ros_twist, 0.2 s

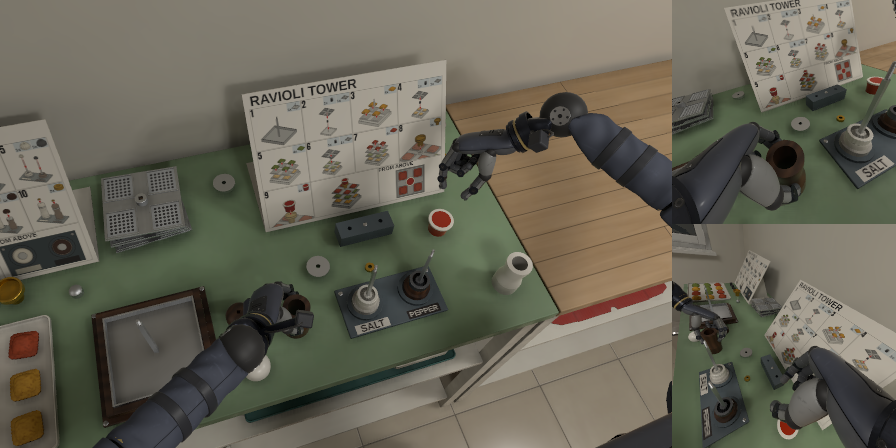R 601 -201 207, -29 35 -89, 77 64 0, 16, tips 15 25 124, 15 69 126, 6 43 74, -10 40 66, -21 39 59. L 519 138 56, -6 -46 -88, -99 13 0, 40, tips 15 -16 125, 24 -70 126, 6 -72 125, -10 -41 66, -21 -39 60. Base. Camera 158 266 1015, 46 -24 -85, -35 -93 7

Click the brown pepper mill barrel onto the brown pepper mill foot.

right_twist: {linear: {x: 0.000, y: 0.000, z: 0.000}, angular: {x: 0.00, y: 0.00, z: 0.00}}
right_gripper: {position: 0.015}
right_thumb: {thumb_x: 0.000, thumb_y: 0.000, thumb_z: 0.000}
right_index: {index_x: 0.000, index_y: 0.000, index_z: 0.000}
right_middle: {middle_x: 0.000, middle_y: 0.000, middle_z: 0.000}
right_ring: {ring_x: 0.000, ring_y: 0.000, ring_z: 0.000}
right_little: {little_x: 0.000, little_y: 0.000, little_z: 0.000}
left_twist: {linear: {x: 0.000, y: 0.000, z: 0.000}, angular: {x: 0.00, y: 0.00, z: 0.00}}
left_gripper: {position: 0.022}
left_thumb: {thumb_x: 0.010, thumb_y: -0.122, thumb_z: -0.045}
left_index: {index_x: -0.008, index_y: 0.049, index_z: -0.019}
left_middle: {middle_x: -0.005, middle_y: 0.055, middle_z: -0.021}
left_ring: {ring_x: 0.000, ring_y: 0.001, ring_z: -0.015}
left_little: {little_x: 0.002, little_y: 0.001, little_z: -0.012}
cmd_vel: {linear: {x: 0.000, y: 0.000}, angular: {z: 0.00}}
